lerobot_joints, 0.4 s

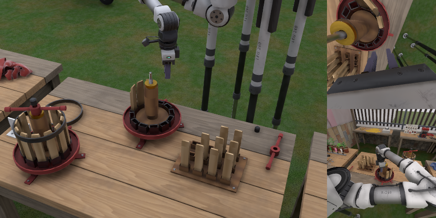R joints 60 104 -83 135 -75 86 109, 570 53 232, 0 -1 -100, -55 -83 1, 28. Torso joints 665. Base. Camera 1329 1016 1016, -48 -62 -62, -79 61 -1
{"j1.pos": 59.7, "j2.pos": 104.4, "j3.pos": -83.1, "j4.pos": 134.8, "j5.pos": -75.2, "j6.pos": 85.5, "j7.pos": 108.9, "grip.pos": 25, "t1.pos": 665.3, "forward.pos": 0.0, "left.pos": 0.0, "turn_left.pos": 0.0}

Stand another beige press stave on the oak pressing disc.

{"j1.pos": 39.7, "j2.pos": 105.9, "j3.pos": -88.0, "j4.pos": 126.4, "j5.pos": -75.8, "j6.pos": 82.3, "j7.pos": 129.2, "grip.pos": 25, "t1.pos": 665.1, "forward.pos": 0.1, "left.pos": 0.1, "turn_left.pos": 0.0}
